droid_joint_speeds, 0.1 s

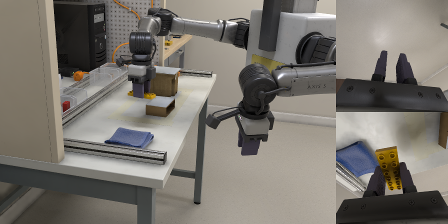R joints 99 22 -101 85 -81 83 -67, 573 -72 139, -1 0 -100, -78 -63 1, 31. L joints 109 68 -113 95 111 -85 4, 485 425 139, -13 -21 -97, -32 -92 24, 22. Torso joints 300. Base. Camera 1013 1081 521, -40 -85 -34, -91 42 3

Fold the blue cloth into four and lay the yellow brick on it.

[-0.25, -0.73, 0.04, -1.13, -0.02, -0.01, -0.71, 0.74, 0.00, 0.00, 0.00, 0.00, 0.00, 0.00, 0.00, 0.77, 0.000, 0.000, 0.000, 0.00]
